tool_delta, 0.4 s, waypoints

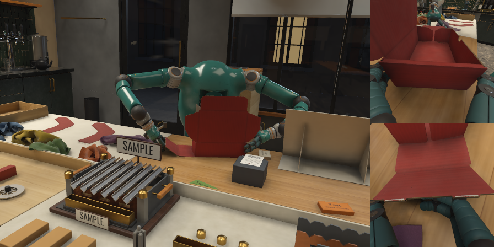R -72 526 1404, 58 81 10, 6 7 -100, 65, tips 0 -96 132, 12 -14 124, -12 -15 124. L 295 483 1427, -94 34 -7, -8 0 100, 126, tips 0 90 136, 12 -89 136, -12 -87 137. Base. Camera 530, 1 26 96, 100 -4 0

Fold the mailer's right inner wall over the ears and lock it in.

R549496495499500476499t500500500i500500500m500500501 L500500501500500500500t500493504i500507504m500507504 B500500500
